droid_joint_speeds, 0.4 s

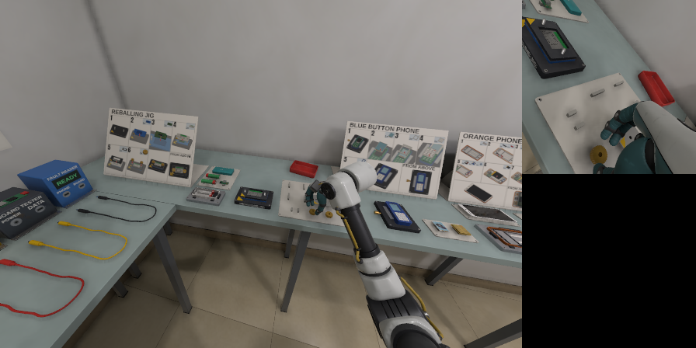R joints 40 37 112 36 -101 14, 551 -382 33, 0 0 -100, 100 -3 0, 31, tips 15 24 124, 24 70 126, 6 70 125, -9 40 66, -21 39 60. Torso joints 202. Base. Camera 170 -33 461, 80 -29 -53, -31 -95 5

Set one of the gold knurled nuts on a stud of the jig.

[-0.06, 0.00, 0.01, -0.02, 0.05, 0.00, 0.67, 0.000, 0.000, 0.000, 0.000, 0.000, 0.000, 0.000, 0.000, 0.000, 0.000, 0.000, 0.000, 0.000, 0.000, 0.000, 0.000, 0.000, 0.000, 0.000]
